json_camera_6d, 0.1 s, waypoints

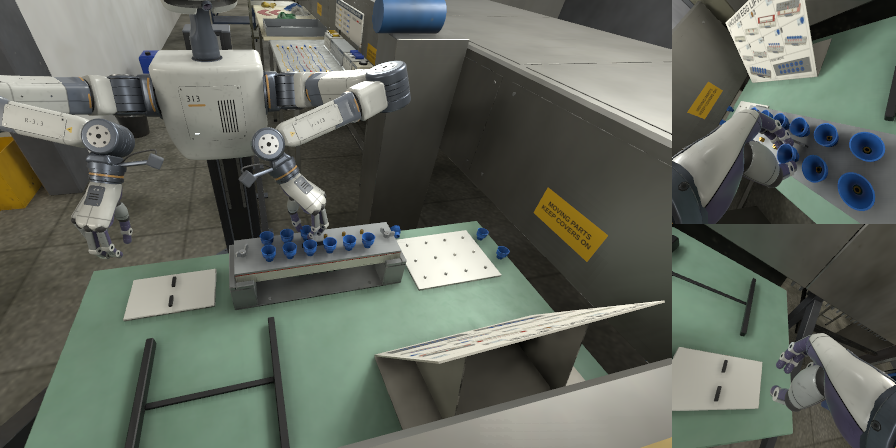R -464 46 713, -5 75 66, -15 65 -75, 26, tips 15 27 125, 24 67 125, 6 68 125, -10 40 66, -21 39 60. L -72 15 809, -5 75 66, -90 -32 30, 21, tips 15 -28 124, 25 -62 126, 6 -65 126, -10 -43 56, -22 -41 51. Base. Camera 690, 5 -76 -65
{"right": {"position": [-0.464, 0.046, 0.713], "rotation": [0.987, 0.136, -0.083, -0.152, 0.649, -0.746], "gripper": 0.026, "thumb": [0.015, 0.027, 0.125], "index": [0.024, 0.067, 0.125], "middle": [0.006, 0.068, 0.125], "ring": [-0.010, 0.040, 0.066], "little": [-0.021, 0.039, 0.060]}, "left": {"position": [-0.072, 0.015, 0.809], "rotation": [-0.438, 0.575, -0.691, -0.898, -0.322, 0.300], "gripper": 0.021, "thumb": [0.015, -0.028, 0.124], "index": [0.025, -0.062, 0.126], "middle": [0.006, -0.065, 0.126], "ring": [-0.010, -0.043, 0.056], "little": [-0.022, -0.041, 0.051]}, "base": [0.000, 0.000, 0.000]}

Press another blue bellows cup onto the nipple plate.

{"right": {"position": [-0.464, 0.045, 0.713], "rotation": [0.987, 0.136, -0.083, -0.152, 0.649, -0.745], "gripper": 0.026, "thumb": [0.015, 0.025, 0.125], "index": [0.024, 0.067, 0.125], "middle": [0.006, 0.068, 0.125], "ring": [-0.010, 0.041, 0.065], "little": [-0.021, 0.040, 0.060]}, "left": {"position": [-0.072, 0.016, 0.809], "rotation": [-0.432, 0.573, -0.696, -0.901, -0.317, 0.297], "gripper": 0.005, "thumb": [0.018, -0.059, 0.112], "index": [0.022, -0.047, 0.120], "middle": [0.006, -0.048, 0.118], "ring": [-0.011, -0.043, 0.055], "little": [-0.021, -0.041, 0.052]}, "base": [0.000, 0.000, 0.001]}
